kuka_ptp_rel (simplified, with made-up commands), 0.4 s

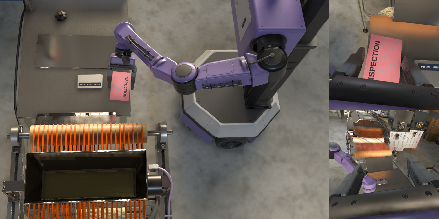R joints 140 67 53 105 8 -44 104, 541 -154 1040, 36 91 -18, 90 -29 33, 94. L joints 75 8 79 61 4 134 90, 567 154 603, 8 69 -72, 99 -11 1, 81. Torso joints 529. Camera 586 917 2195, -11 -38 -92, -99 6 9

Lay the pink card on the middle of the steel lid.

L: GRIP(75.1)
